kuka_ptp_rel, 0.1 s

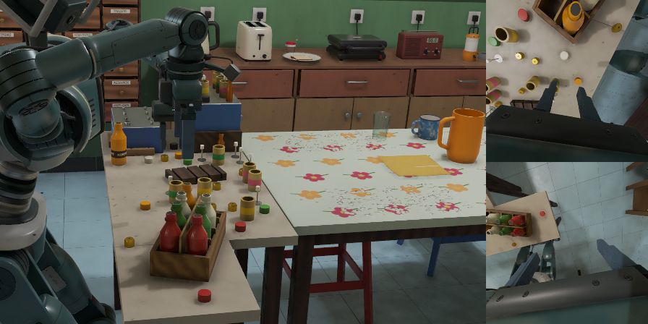R joints 10 118 16 114 -53 100 -151, 306 -371 429, 0 0 -100, 0 -100 0, 110. L joints 105 59 -106 128 -86 84 -18, 349 221 214, -1 1 -100, -100 -8 1, 40. Torso joints 405. Base. Camera 157 -1558 838, 20 91 -35, 98 -20 5

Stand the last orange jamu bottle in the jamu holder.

L: PTP_REL {A1 0.27, A2 5.30, A3 0.01, A4 0.92, A5 -0.62, A6 1.37, A7 -4.12}
